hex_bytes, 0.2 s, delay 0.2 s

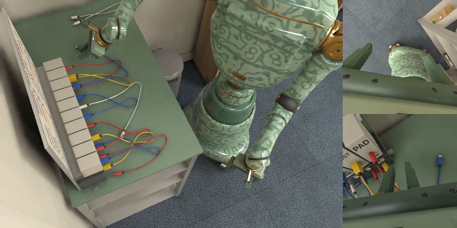R -279 1060 780, -71 70 -4, -4 1 100, 22. L 386 1251 358, 0 100 0, -87 0 50, 110. Base. Camera 2041, 7 89 44, 100 -8 0

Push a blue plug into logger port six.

72D9C493970C7FB8C7CD0800800800800800800000800800800
